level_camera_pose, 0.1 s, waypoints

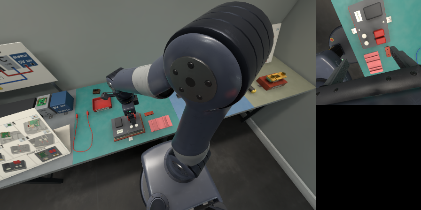R -129 533 301, 0 100 0, -30 0 95, 100. Base. Head -17 57. Camera 732, 0 84 55, 100 0 0
R468633325500600500470500595100 B500500500 E500500

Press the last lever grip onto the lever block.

done
